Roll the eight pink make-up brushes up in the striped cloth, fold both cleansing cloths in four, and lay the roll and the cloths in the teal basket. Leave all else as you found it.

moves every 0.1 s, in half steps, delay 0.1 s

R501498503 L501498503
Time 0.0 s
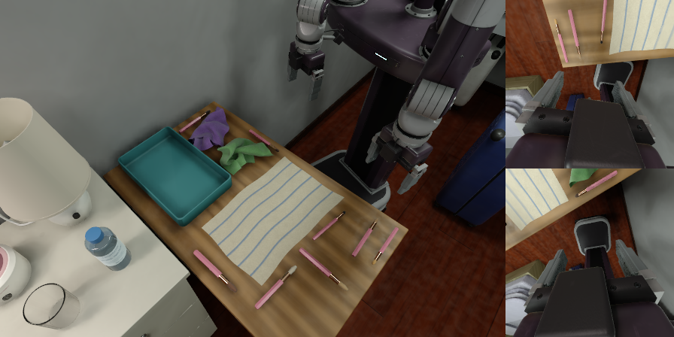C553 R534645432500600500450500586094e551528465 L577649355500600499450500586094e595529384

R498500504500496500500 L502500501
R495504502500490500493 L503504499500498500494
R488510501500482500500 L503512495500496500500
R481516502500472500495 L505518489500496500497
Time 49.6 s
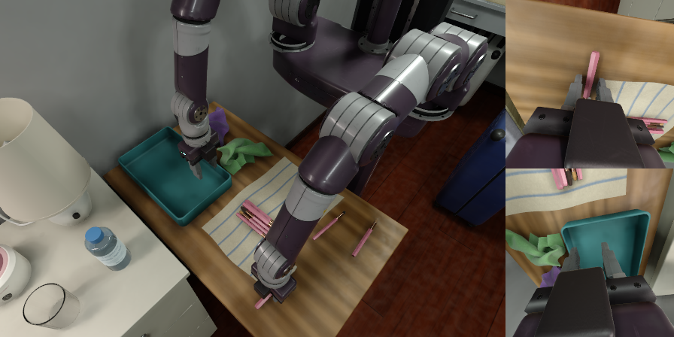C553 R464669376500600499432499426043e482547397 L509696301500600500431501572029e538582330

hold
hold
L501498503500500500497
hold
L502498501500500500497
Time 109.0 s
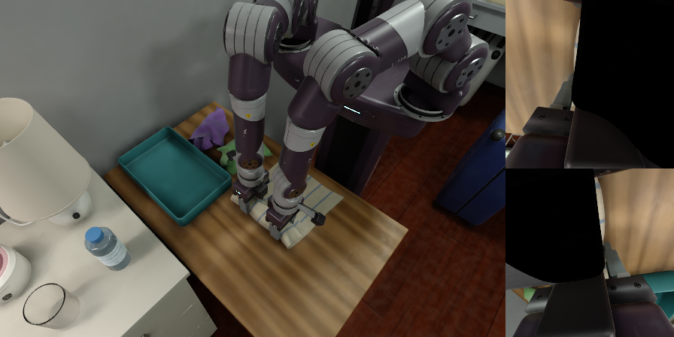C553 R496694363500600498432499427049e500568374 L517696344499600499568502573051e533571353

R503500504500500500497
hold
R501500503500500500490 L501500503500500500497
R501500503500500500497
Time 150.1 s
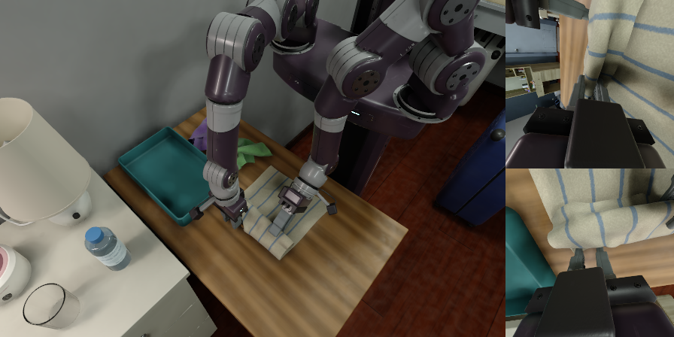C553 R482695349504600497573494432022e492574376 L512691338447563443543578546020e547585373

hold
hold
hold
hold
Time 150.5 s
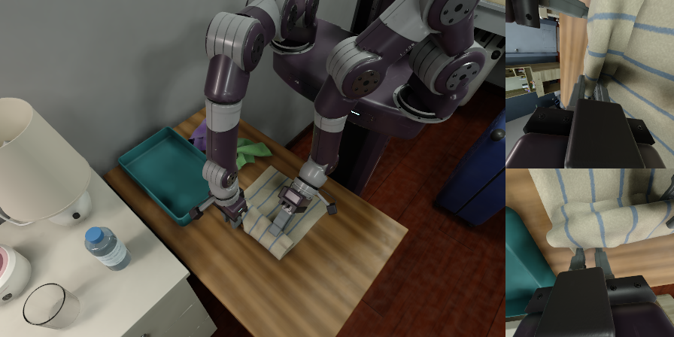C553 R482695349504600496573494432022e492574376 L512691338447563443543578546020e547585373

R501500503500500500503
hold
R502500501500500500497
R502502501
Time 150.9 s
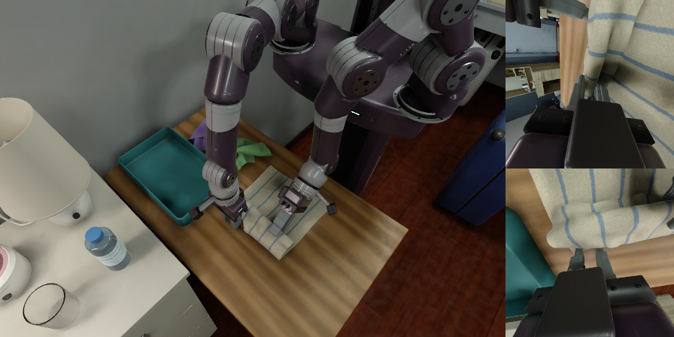C553 R482695349504600497573494432022e492574376 L512691338447563443543578546020e547585373

R502504501
R502504501
R502504501
R502504501500500500506
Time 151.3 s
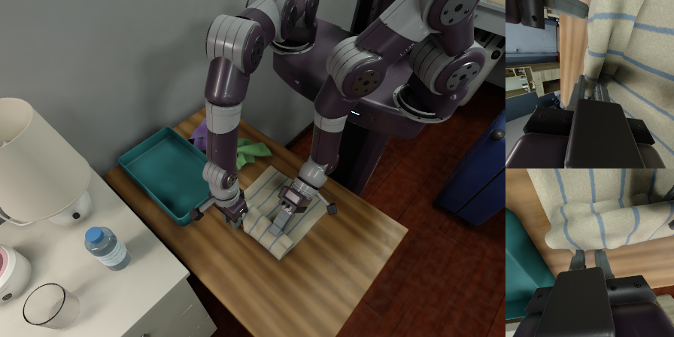C553 R482696349504600497573494432022e492575376 L512691338447563443543578546020e547585373

R501506503
hold
R501504503 L500498500500500500497
hold
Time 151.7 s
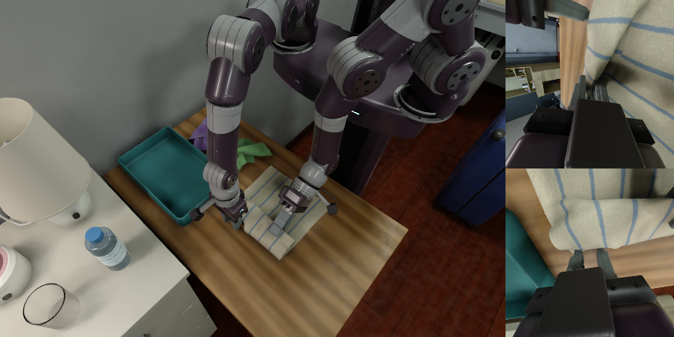C553 R482696349504600497573495432027e492575376 L512691338447563443543578546016e547585373

R498504504 L500498500500500500497
R498504504500500500505
R500504504
R500504504
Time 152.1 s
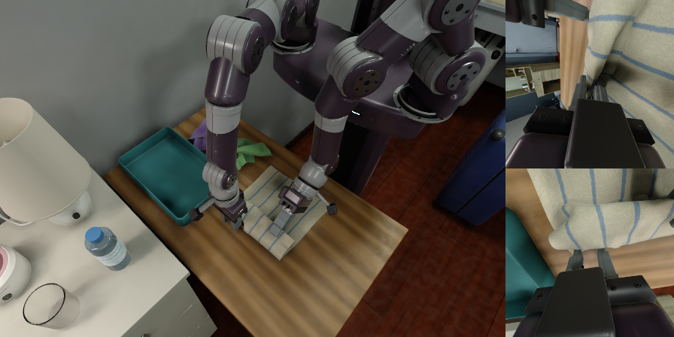C553 R482696349504600497573495432032e492575376 L512691338447563443543578546016e547585373

hold
hold
R500504504
R500504504500500500504
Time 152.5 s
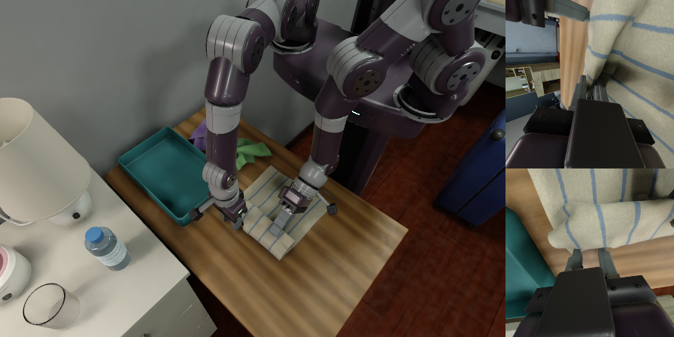C553 R481696349504600497573495432032e491575376 L512691338447563443543578546016e547585373

R499504506
hold
hold
R500504504498500499505
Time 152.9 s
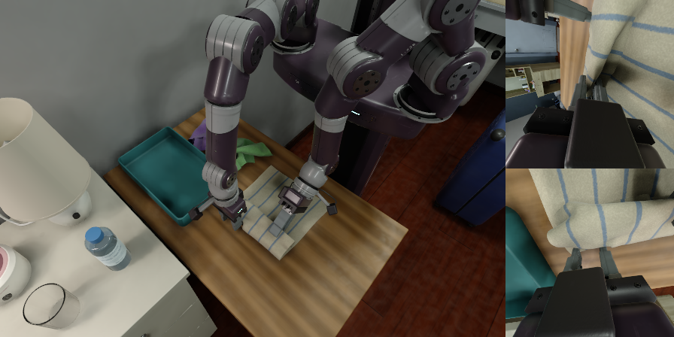C553 R481696349504600497573495432036e491575376 L512691338447563443543578546016e547585373

hold
R499504506
R499504506500500500500
R499504506500500500504
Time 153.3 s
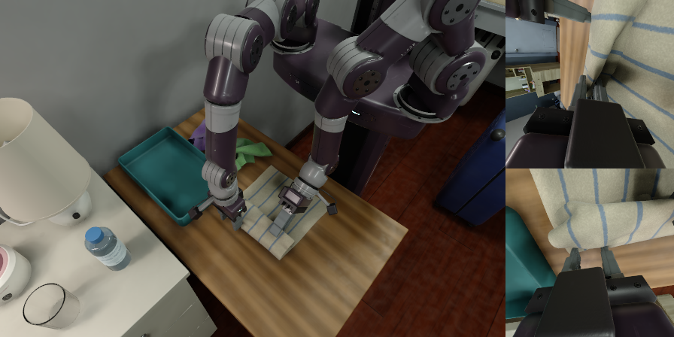C553 R481696350504600497573495432040e491575376 L512691338447563443543578546016e547585373

hold
R500504504
R500504504
R499504506500500500504
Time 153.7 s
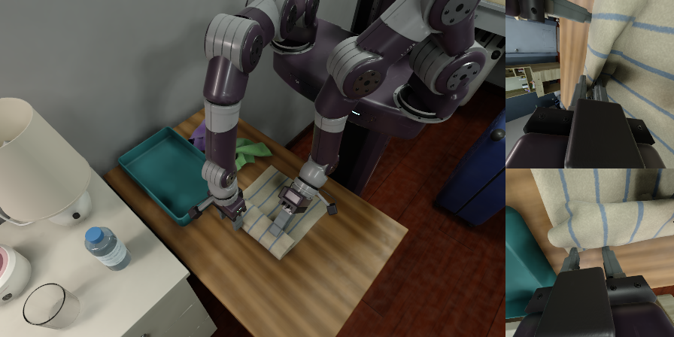C553 R481696350504600497573495432044e491575376 L512690338447563443543578546016e547585373

hold
hold
R500504504
R497504505498500499505
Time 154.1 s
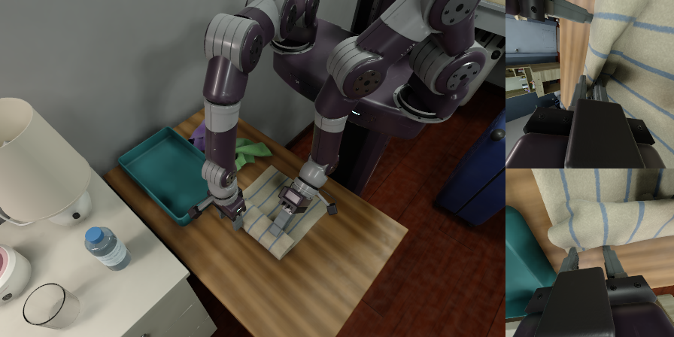C553 R480696350503600497573495432051e491575377 L512690338447563443543578546016e547585373

hold
R499506506
hold
R499504506501498498500
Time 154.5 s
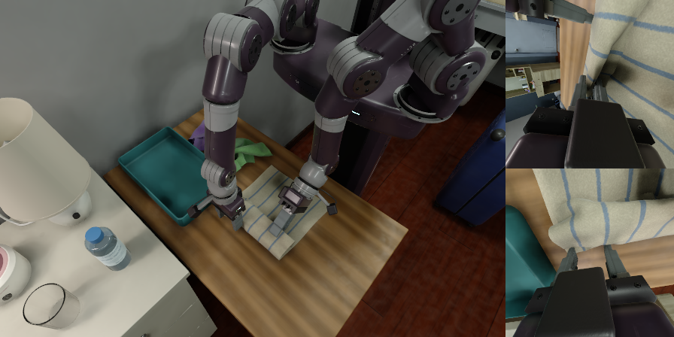C553 R480696350503600496573495432052e490575377 L512690338447563443543578546016e547585373

hold
hold
L501500503
hold
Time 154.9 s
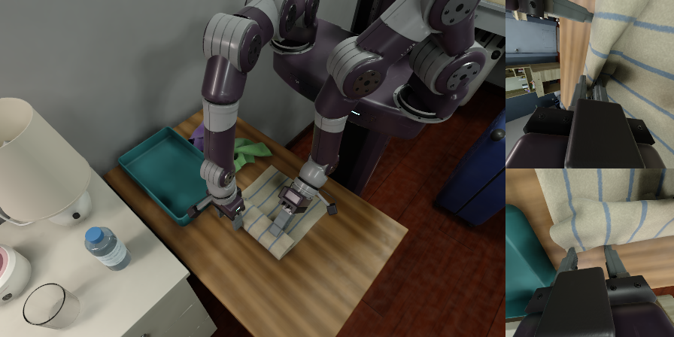C553 R480696350504600497573495432052e490575377 L512691338447563443543578546016e547585373

hold
Re503508513
R499498502500500500492
R497492501500502500500
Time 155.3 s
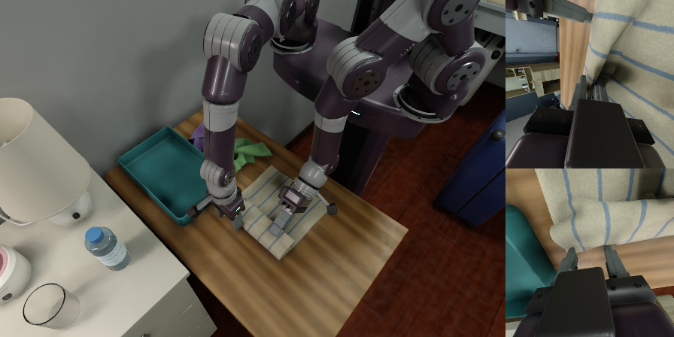C553 R480695351504600497573495432044e490575377 L512691338447563443543578546016e547585373

R492484498498506499490
R487478494499516502495
R486476488503526504500
R488478485504530504496
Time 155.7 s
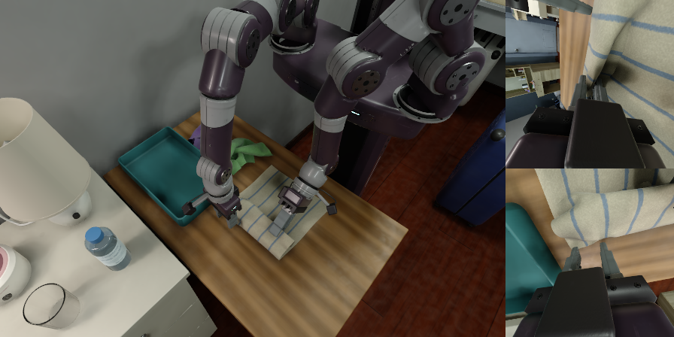C553 R477692349503600497565496424039e490572378 L512691338447563443543578546016e547585373

R488480485504532504494
R494486490503534504500
R498492495502534501500
R499496497502532501500
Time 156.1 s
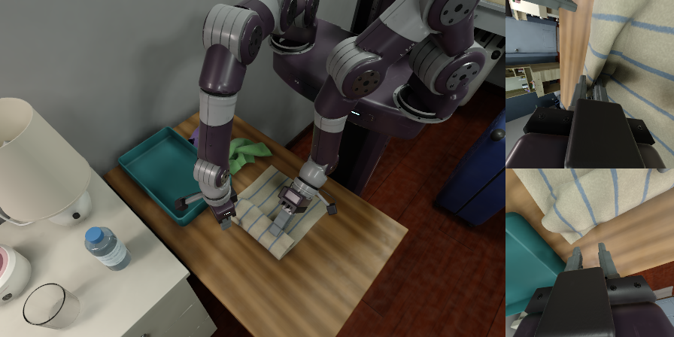C553 R475689346500600499544499410033e491571378 L512691338447563443543578546016e547585373

R498498499500534500496
R500498500500534500500
R500498500500534500497
R501496498500534500500
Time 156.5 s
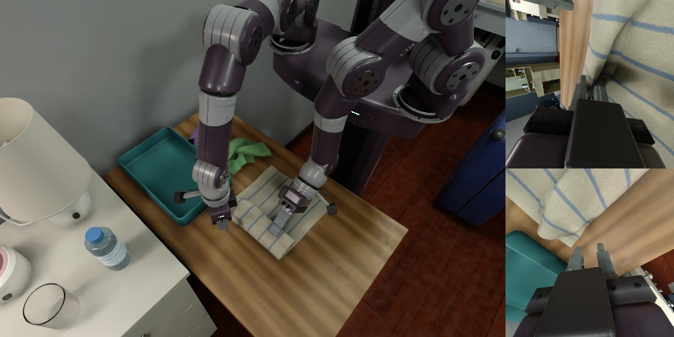C553 R475689346500600499520499402026e491571378 L512691338447563443543578546016e547585373

R501496498500534500500
R501498498499532502500
R501498498499532502496
R501498498500534500500
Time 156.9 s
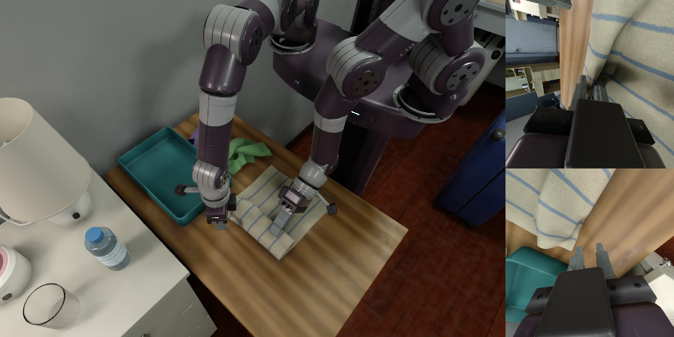C553 R475688345500600499495499400022e491571378 L512691338447563443543578546016e547585373

R500496500500534500500
R500496500500534500500
R501498498500534500496
R499498497500534500500
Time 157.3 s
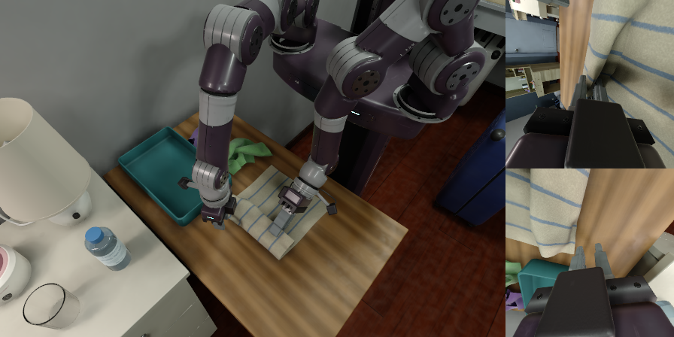C553 R475688345500600499469499405018e491571378 L512691338447563443543578546016e547585373

R500498500500532500497
R500498500500532500500
R501496498500534500500
R501496498502528501500
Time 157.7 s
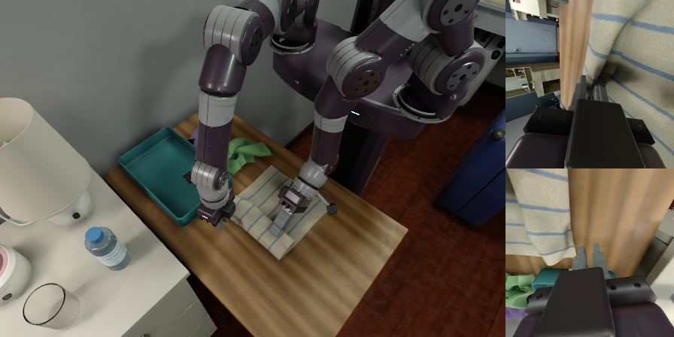C553 R475688344500600499446499416015e491572378 L512691338447563443543578546016e547585373

R500498500502520501500
R500500500500510500500
hold
hold
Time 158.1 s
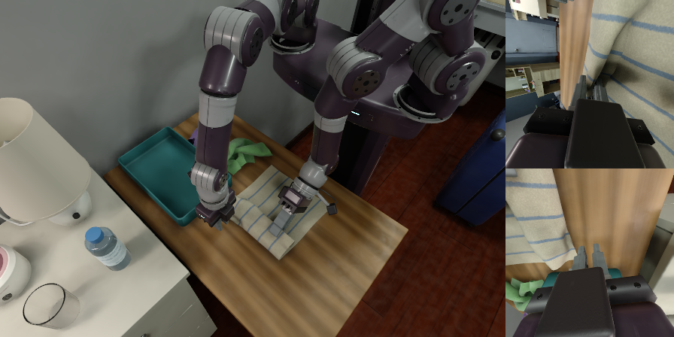C553 R474688344500600500439500421015e491572377 L512691338447563443543578546016e547585373

L500492500500500500514
L503482504
L516470517
L527462527501500498497
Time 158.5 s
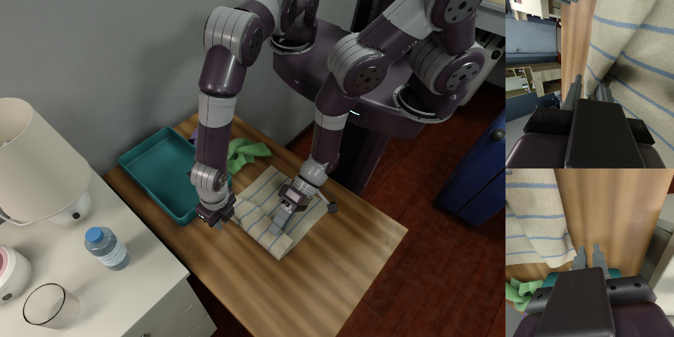C553 R474688344500600500439500421015e491572377 L514686340447563443543578546030e548582374

Re502502501 L528462516508500493500e506448501
Re502502501 L523468494516500486497e503438472
R502498501 L516474472522498479500
L511478461525498477497
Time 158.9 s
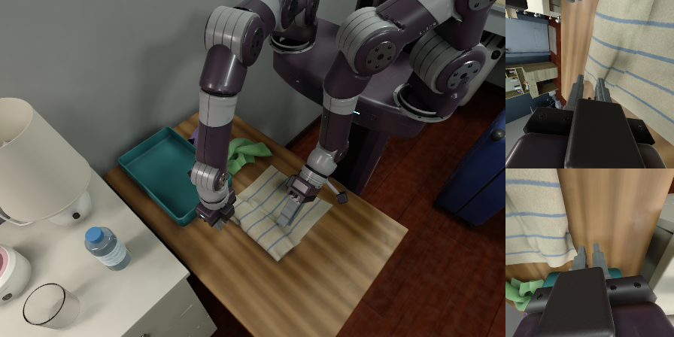C553 R474688344500600500439500421015e491572378 L518680339454573450550568553025e550569370

L510478458528500476500
L510480458528500476497
L506492456526498475500
L503506454526498475500
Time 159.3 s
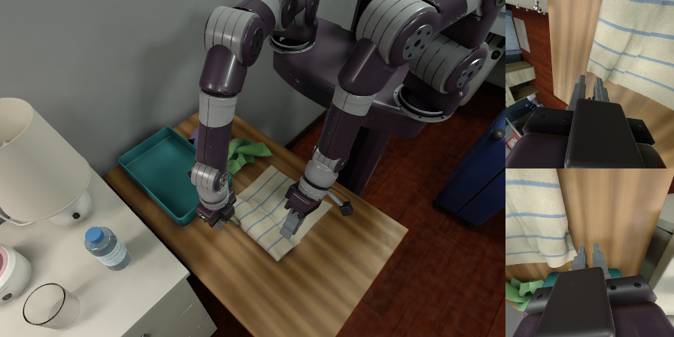C553 R475688344500600500439500421015e491572378 L519677329468589466560546565019e553559359

L502516456526500475500
L501518458523500476500
L500514473514500485500e467504450
L502506492505500494500e493504483
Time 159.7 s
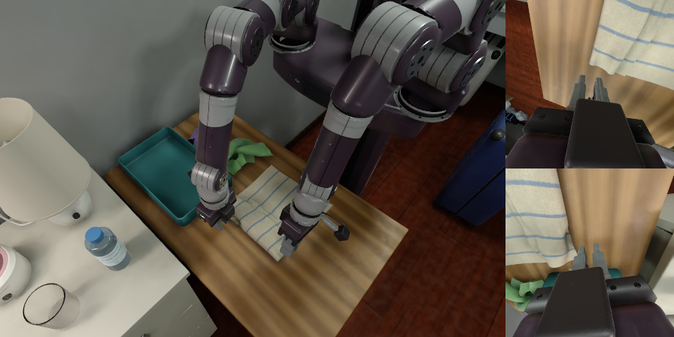C553 R474688344500600500439500421015e491572378 L519681321483597482566525571019e547559346

Re501502498 Le506504501
hold
R501498503 L504500502
Le503504499
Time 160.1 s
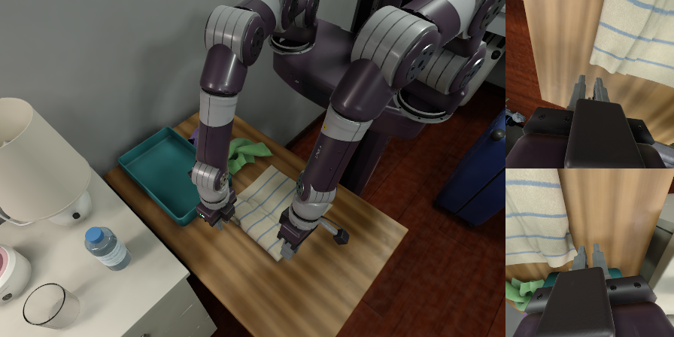C553 R475688344500600500439500421015e491572378 L520681321483597482566525571019e548560347

L502500501e502502501
Le500500500
L503496504500500500500e499500497
L503498504e499500497
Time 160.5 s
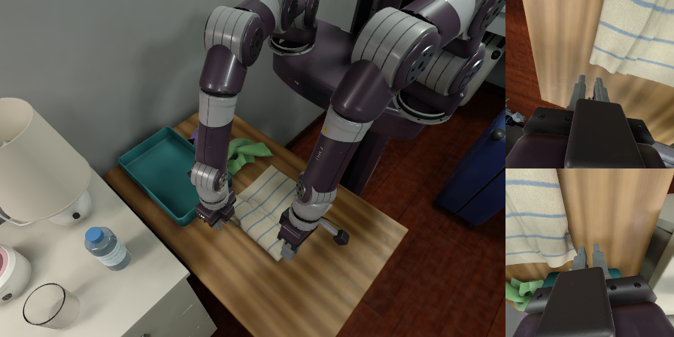C553 R475688344500600500439500421015e491572378 L520681321483597482566525571019e548560347

Le497500496
L501500503e497502496
L501500503501500498500e497500496
hold
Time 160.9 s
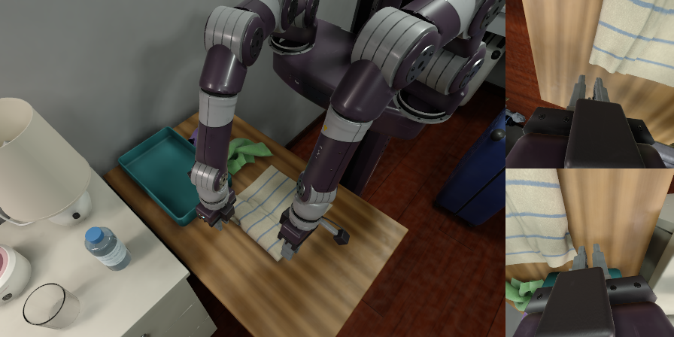C553 R474688344500600500439500421015e491572378 L520681321484597482566524571019e548560347

L501498503502500501500
L501498503502500501497e503502499
L500504491507500495500
L500512473516500486500
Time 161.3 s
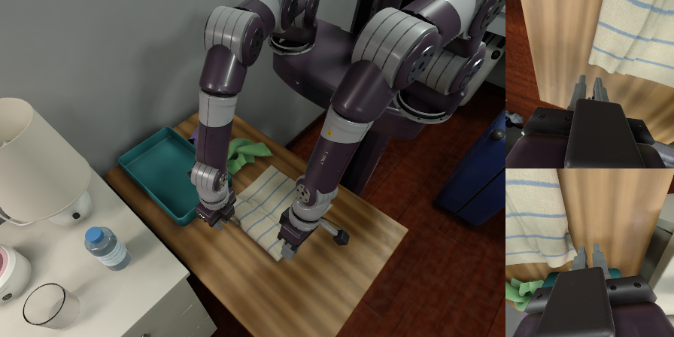C553 R475688344500600500439500421015e491572378 L519681320485598485566522572016e546559344

L502524465522500479500e500544469
L502536461525500477500e482546446
L504538466528500476500
L501542494
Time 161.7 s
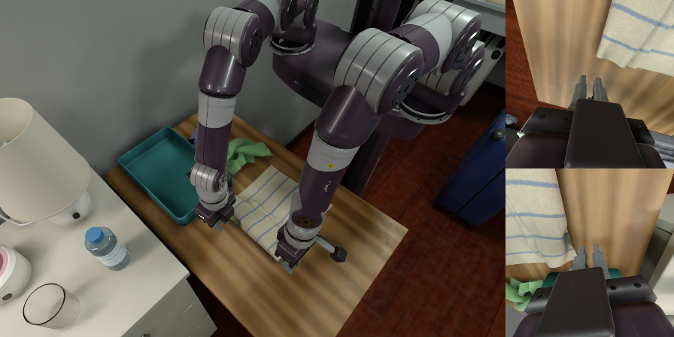C553 R474688344500600500439500421015e491572378 L522686311498599488567510574016e540563335

L487538516
L488516510
hold
hold
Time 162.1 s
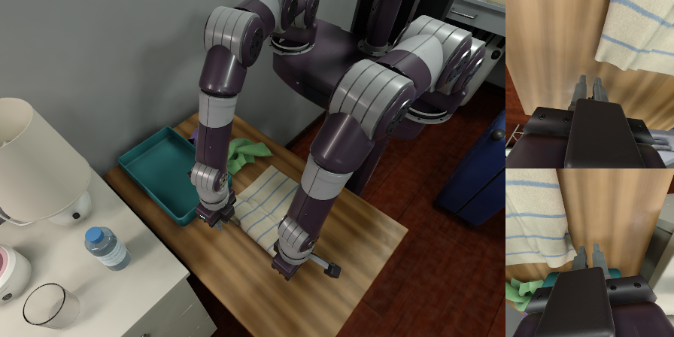C553 R474688344500600500439500421015e491572378 L520691312500600500568500574016e540569332

hold
R504494504500504500503 L499490506500500500503
R508488506500506500509 L495482513500500500509
R515480510500510500500 L490472524
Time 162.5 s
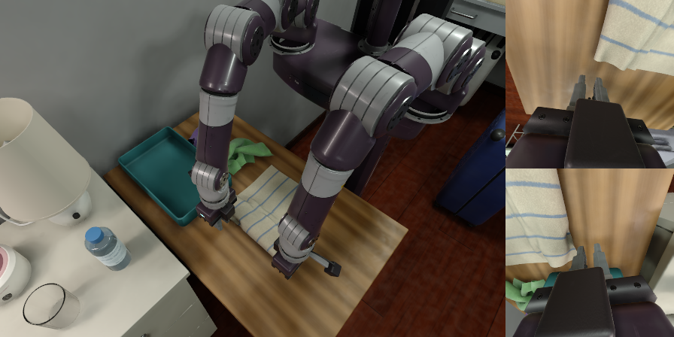C553 R475687344500600500437500422024e492570378 L520689314500600500568500574025e540567333

R522474513500512500500 L485468535
R527480518500508500500 L478476545
R529488522500504500500 L475488550
R529494522 L473494549
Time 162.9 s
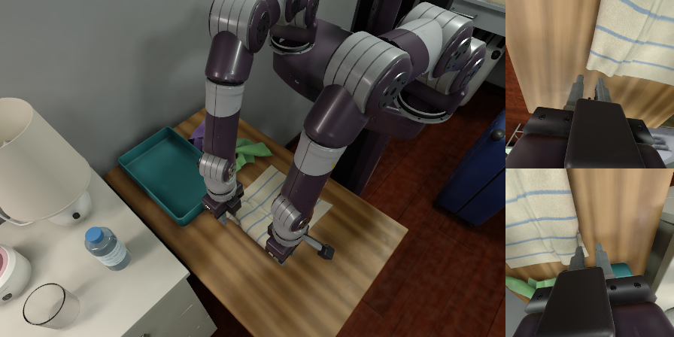C553 R481683348500600500432499426024e495565379 L515685322500600499568501574025e536562339

R529498522500500500503 L473496549
R529504522500500500500 L473502549
R529508519 L477510546
R521512515 L482512536
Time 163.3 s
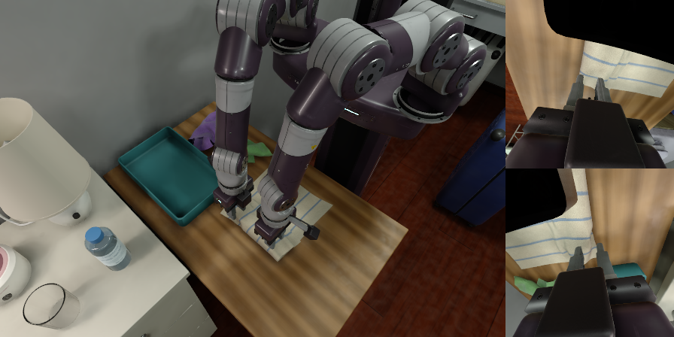C553 R487684352499600500432499427027e498563378 L509685332500600499568500574025e532563346

R512510508 L488510523
R504506504 L494506513
hold
hold
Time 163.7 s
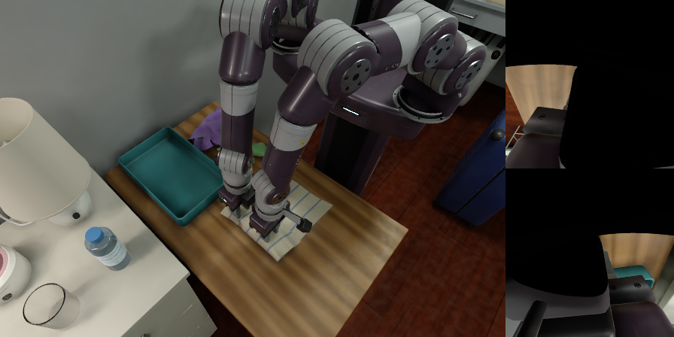C553 R488686353500600500432500427027e498564378 L508687335500600500568500574025e530564348

hold
R507496513 L512494508500502500503
R516494526500500500506 L525492517500502500507
R528490543 L541490530
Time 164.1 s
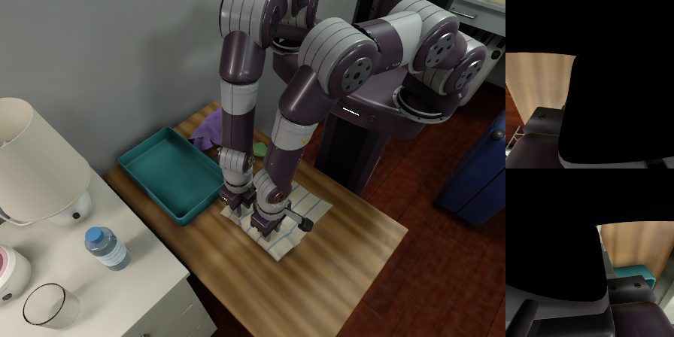C553 R489685355500600500432500427031e499563378 L510686337500600500568500573032e530563349

R536488554501500498503 L555488541
R545492558 L558492549
R548498556 L554498554502500501504
R548502556e522492487 L551502555e517498529
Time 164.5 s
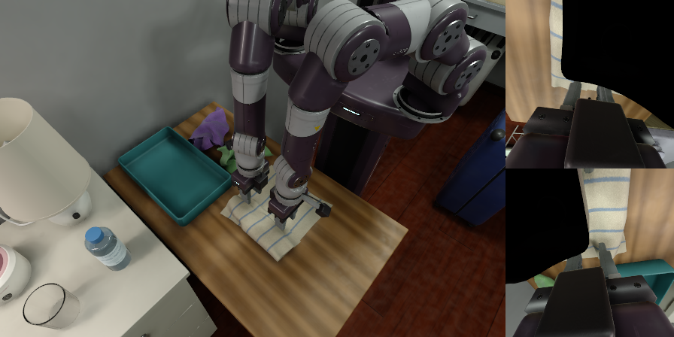C553 R498684367500600500432500427034e503558379 L521685347499600500568501573036e532559353

R548502556500500500503e512498486 L552504553e537504541
R551502555 L553504556
R551504555 L554504556
R545514552 L552514553501500498500
